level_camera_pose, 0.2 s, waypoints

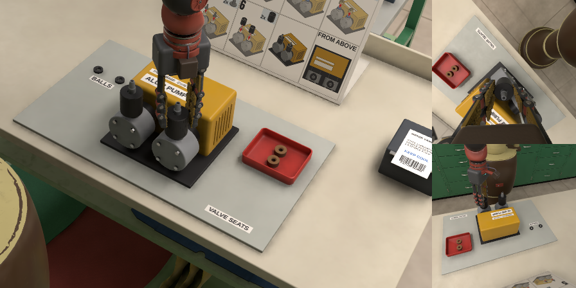R 9 922 964, 1 100 0, -95 1 -32, 42. Camera 1880, 6 72 69, 100 -9 0
R502730491501600500405501468042

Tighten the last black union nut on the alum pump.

R502731491499600499401500517033
